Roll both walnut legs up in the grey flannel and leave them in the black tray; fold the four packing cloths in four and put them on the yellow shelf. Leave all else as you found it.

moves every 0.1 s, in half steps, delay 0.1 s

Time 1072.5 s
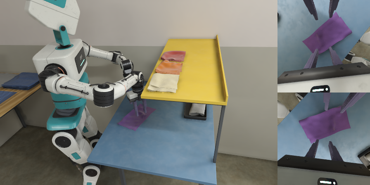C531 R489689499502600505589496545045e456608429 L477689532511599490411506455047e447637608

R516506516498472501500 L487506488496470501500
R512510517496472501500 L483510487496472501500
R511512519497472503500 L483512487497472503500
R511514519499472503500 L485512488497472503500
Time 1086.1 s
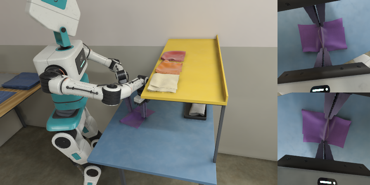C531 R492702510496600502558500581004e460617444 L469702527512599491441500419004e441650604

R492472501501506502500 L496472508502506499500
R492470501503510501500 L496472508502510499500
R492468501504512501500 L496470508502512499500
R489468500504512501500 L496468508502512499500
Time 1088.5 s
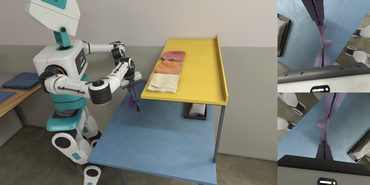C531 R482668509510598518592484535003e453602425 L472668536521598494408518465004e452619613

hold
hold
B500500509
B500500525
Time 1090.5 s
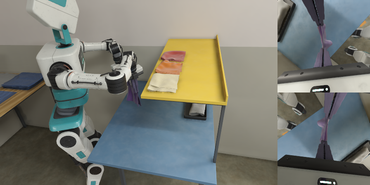C531 R483665528507598520585484550003e469599440 L469665553522598498415518450004e435617625

R500480500e500478500 L500480500e500478500
hold
hold
hold
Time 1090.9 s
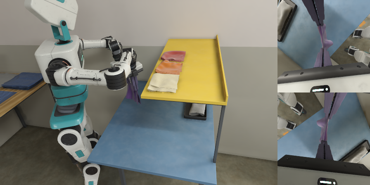C531 R483661528507598520585484550003e469595440 L469661553522598498415518450004e435612625

hold
hold
R502490499501502497500 L503490501501502497500
R503480501503504497500 L507480502503504497500
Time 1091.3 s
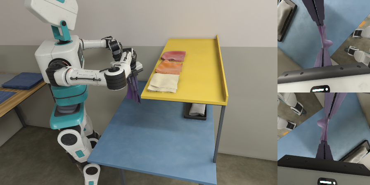C531 R483661528507598520585483550003e469595440 L469661553522598498415518450004e435612625

R504468501502504495500 L510468503502504495500
R506462500504506492500 L514462504504506494500e506464500
R509456501504508492500 L515456505506508492500e506446504
R510454503506508492500 L516454503506508492500e505452502
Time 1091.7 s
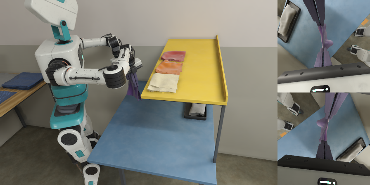C531 R484654528513597522586478546003e468592439 L471654554526597500414523454004e436607625

R508452506505508490500 L517452505506508492500e504464499
R510452505505508490500 L519452506506508492500e503458501
R511454507506508492500 L518454509506508492500e498448505
R511454507506510492500 L518454509506508492500e496456506
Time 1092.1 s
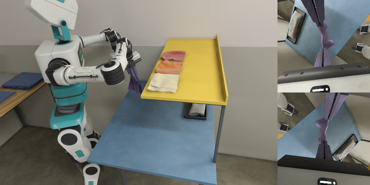C531 R486643529521595525587471540003e467587438 L475643555532595502413530461004e437597625

R511454507505510490500 L520452508506508492500e497468503
R511454507505508490500 L520452508506508492500e497470499
R513452506506508492500 L520452508506508492500
R513454506506508492500 L518454509506508492500
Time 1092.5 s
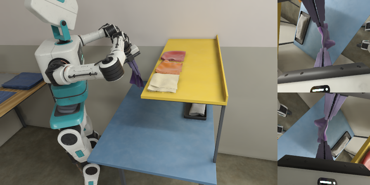C531 R488633531529592527587463533003e467582438 L479633557538592504413537467004e437589625

R513454508505508490500 L518454510506508492500
R513454508505508490500 L520456510505508490500
R512454509506508492500 L520456510505508490500
R512454509506508492500 L520454510506508492500e489468506
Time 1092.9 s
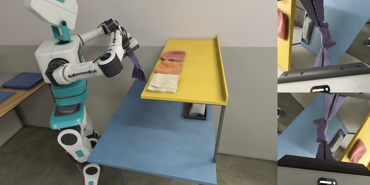C531 R491623532537589528586456526003e466578439 L483623559545589505414544474004e436584626

R513454508503508490500 L520454510504506492500e484456508
R514452510503506490500 L519452512503504490500e485462505
R515450512503506490500 L520450514503504490500e487472505
R515448512503506490500 L520448514501506491500e489480504
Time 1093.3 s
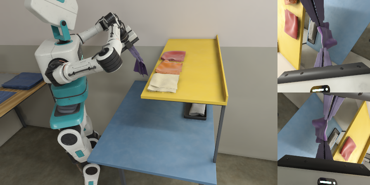C531 R494614534543586529584451521003e465573441 L487614561550587505416550479004e433576627

R515446512503504490500 L522446514501506491500
R515446514503504490500 L520444514503504490500
R516446516501506491500e493468522 L520446516503504490500
R516446516503506490500e491466522 L520446516503506490500
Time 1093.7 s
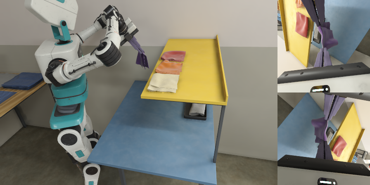C531 R497601537550582528581444516003e465568445 L492601564556583505419556484004e431572627

R517448517503504490500 L521448518503504490500
R519450517503504490500 L523450517503504490500
R519454517503506490500 L526454519503506490500
R519458519503506490500 L524458519501506491500
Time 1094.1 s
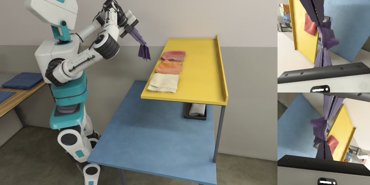C531 R501590541556578528578439512003e463562450 L497590568561579504422561488004e429569628

R519462519503504490500 L524462519501504491500
R521466518503504490500 L526468519503504490500
R523474517502506489500 L527476516503504490500
R523482517503506490500 L529480515503504490500
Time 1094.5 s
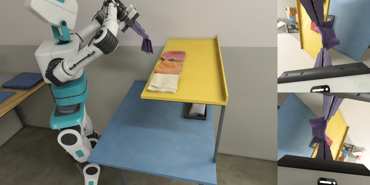C531 R505582545562573527574434508003e462559455 L502582572566575503426566492004e427567629

R525488517503504490500 L532488519503504490500
R529492515502502489500 L534492518502502489500
R531494517502502489500 L536494519502502489500
R534494520503500490500 L540494518502502489500
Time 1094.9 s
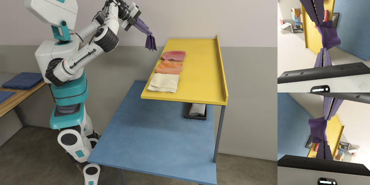C531 R510580548568569526570429505003e462558459 L508580575571570503430571495004e427569630

R539494520503500490500 L545494518501500491500
R545494518502502489500e501500515 L546494518501500491500
R546494518502502489500 L550494516502502489500
R546492518502500489500 L551494518502502489500
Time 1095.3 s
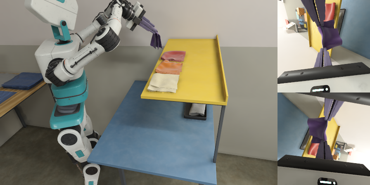C531 R520578552574562526564423503003e463558463 L519578580576564503436577496004e428571631

R550494516503500490500 L553496518502502489500
R552496516503502490500 L554496515502502489500
R551496514502502489500 L554496515503500490500
R549494513502500489500 L553496513503500490500
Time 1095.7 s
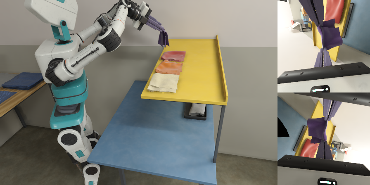C531 R531577556578557527559419501003e464560467 L531577584581558503442581499004e429573630

R550496510502500489500 L555496511502502489500
R550496510502502489500 L552496509502502489500
R549496508502502489500 L551496507500500489500
R546496505502500489500e503506508 L549496506500500489500
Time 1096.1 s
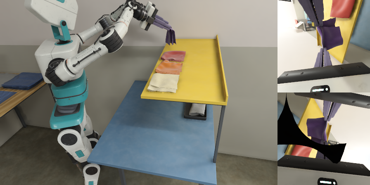C531 R542576558582550527552415500003e465563471 L543577586585552503448585501004e433575626

R546500503502498489500 L547498502502500487500
R546498503502498489500 L547498502502500487500
R546502503502498489500 L549502502500500487500
R547504502502498487500 L549504502500500487500
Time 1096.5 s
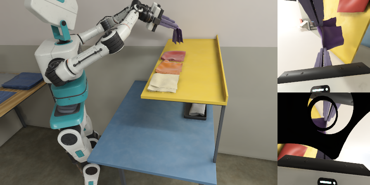C531 R552576559586543528545411499003e466565473 L553576587589545503455589501004e436577623

R547506501502498487500 L549506502500500487500
R547508501502498487500 L549508500500498487500
R548510498500498487500 L548510498502498487500
R548510498500498487500 L548510498502500487500
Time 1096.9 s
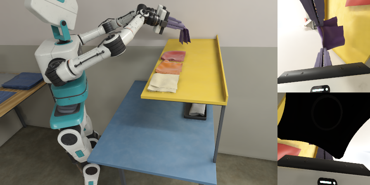C531 R563578559589535530537407499003e468570475 L564578587593537504463593501004e439580618

R548512498502498489500 L548512498500500487500
R547512496502498489500 L548512498500498489500
R544512493500498489500 L545512495500498489500
R538510493500498489500 L538510493500500489500
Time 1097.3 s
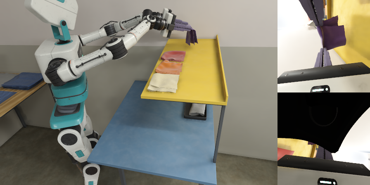C531 R572580559591528531530405499003e469575477 L573580587595530505470595501004e443584611

R528508496501498491500 L528508496499500492500
R518506498500500494500 L521506499500500494500
R510504499 L510502499
hold
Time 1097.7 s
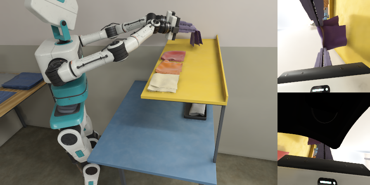C531 R579582558592523532524403499003e470578479 L581582585597524505476597501004e446586604

hold
hold
hold
hold
hold
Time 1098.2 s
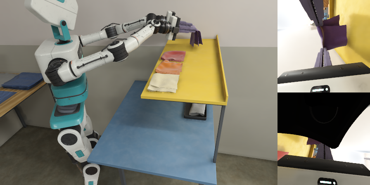C531 R579582558592523532524403499003e470579479 L580582585597524505476597501004e446586604

L502498499
hold
hold
hold
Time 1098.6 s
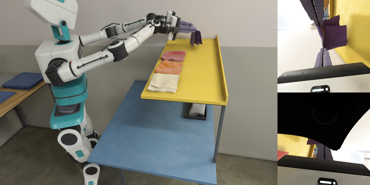C531 R579582558592523532524403499003e470579479 L581582585597524505476597501004e446586603

hold
hold
hold
hold
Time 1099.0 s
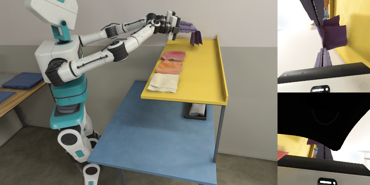C531 R579582558592523532524403499003e470579479 L581582585597524505476597501004e446586603

hold
R500504500 L500504500
R498508501501500497500e500498494 L500510500
R498512501 L498514501
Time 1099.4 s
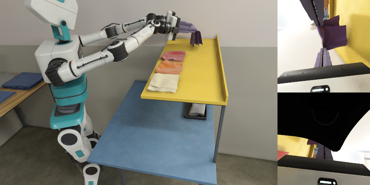C531 R579583558592522532524403499003e470579479 L581582585597524505476597501004e446586603

R496512501 L496514499
R492514501500498500500 L490514501e495504521
R485514501 L486516503e494504525
R479514501 L477514502
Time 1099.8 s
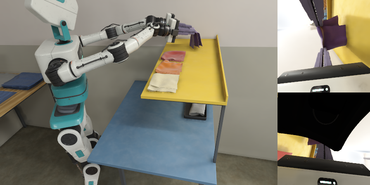C531 R578586558592521533523403499003e470579477 L579586585597524505476597501004e445587606

R471512502501500502500 L471514502501500502500
R467512503499502504500 L469512502499500504500
R468510500500504506500 L469510502500502506500
R469510502498506507500 L469510502498504507500
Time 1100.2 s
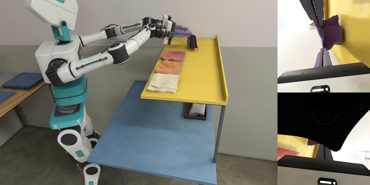C531 R571588558592523532525403498003e471579473 L573588586597525505475597501004e443589614

R471508502498506507500 L469510502499506509500
R472508504498506507500 L471510502499504509500
R473508501498506507500 L475506500500504506500
R479506501500504506500 L480504498499504504500
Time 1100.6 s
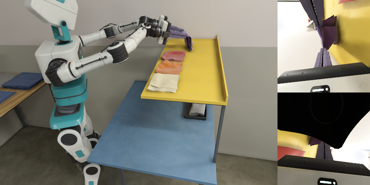C531 R565590559592528527530405498003e470578473 L566590586595531501469595502004e439589620

R488504502 L488504502499502504500
R494502502 L494502500
hold
hold
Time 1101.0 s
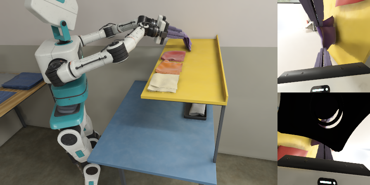C531 R562591559592530526532405498003e470577473 L564591586594533500467594502004e438589623

hold
R494504500499502503500 L496504501501502502500
R488510502499502504500 L490510501499502504500
R482514504499502509500 L482514504498502507500
R478518503500502511500e498488505 L478518503499504509500
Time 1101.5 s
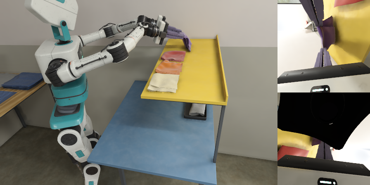C531 R561592559591532526534406498003e470577473 L563592586594534499466594502004e437589624

R474520505500502511500e498488507 L475520507500504511500
R474522505498504511500e498496507 L475520507498504511500
R474522505498504513500 L475522507498504513500
R476522504498502513500 L476522504500504513500
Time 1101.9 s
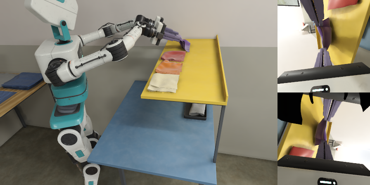C531 R556596560589539523541409498003e470576474 L558596588591541496459591502004e435589628

R476524504500502511500 L476520504499504509500
R476522504499502509500 L475522507499502509500
R475522507499502509500 L477524506499502509500
R477520506499502509500 L477522506499502509500
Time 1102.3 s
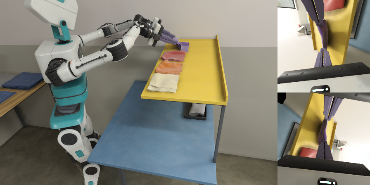C531 R551601561586547521548412498003e470576475 L552601589588548494452588503004e432590631

R478520503498504507500 L477520502499502509500
R480520503498504507500 L480520503501502508500
R482518504500502506500 L482518502500502506500
R486514503500500506500 L486516503499502504500
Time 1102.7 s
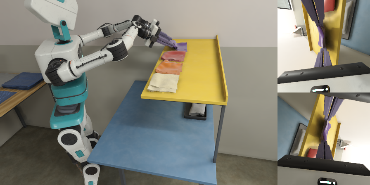C531 R546605562584551519553415497003e469577477 L547605590584553492447585503004e430591634

R490512501 L488512502499502504500
R492510501501500502500 L490510501
R494508500501500502500 L494506500
R496506499 L498504501
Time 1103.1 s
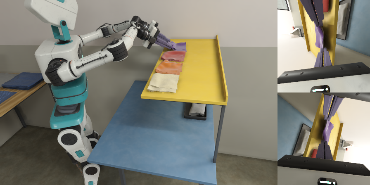C531 R543608562582554519555417497003e470577477 L545608590583555491445583504004e429592636

L498502501
hold
hold
hold
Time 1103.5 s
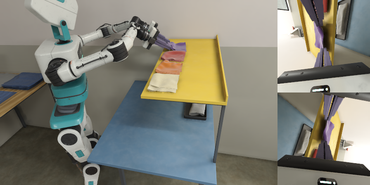C531 R543609562582554519556417497003e470578477 L544609590583555491445583504004e428592636

R498500501500504500500 L500500500501502502500
R494500500500506500500 L500500500501504502500
R492500501500506500500 L500500500500506500500
R494500500500506500500 L499502498500506500500
R494500500501506502500 L499502498500506500500
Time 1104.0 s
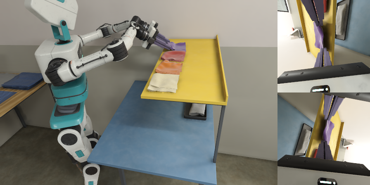C531 R542609562582554517556417495003e469577478 L544609590582556489444583505004e428592636

R494502500501506502500 L500500500500506500500
L500500500
hold
R500500500
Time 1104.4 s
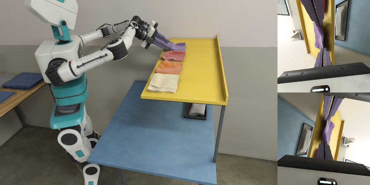C531 R540609563583555514556417493003e469577480 L544609590582556486444583507004e428592637

hold
R500500500500500500514 L500500500500500500513
hold
R500500500
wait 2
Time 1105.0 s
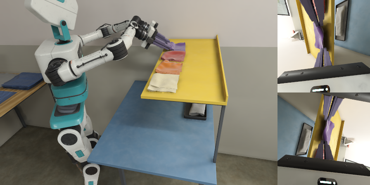C531 R541609562583555513556417493015e469577480 L544609590582556486444583507004e428593637

hold
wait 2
R501498502
hold
hold
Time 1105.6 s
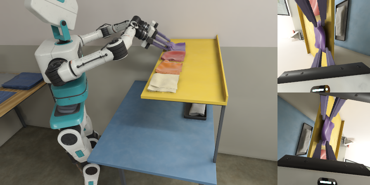C531 R541609563583555513556417493017e469577480 L544609590582556486444583507017e428592637

R497498499 L497498499
R495496498 L494494500
R489492498502502499500 L490492501
R485490499 L483490500
R480488498 L478488499e484492514
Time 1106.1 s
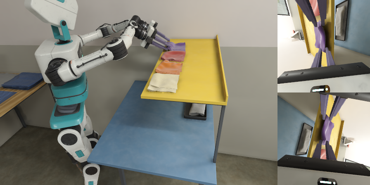C531 R540608562583555513556417493017e469577480 L543608590582556486444583507017e427592638

R478488497e495484493 L477486502e486490513
R477486495 L478488499e487490511
R479488495 L478488497
R480488492 L480488497
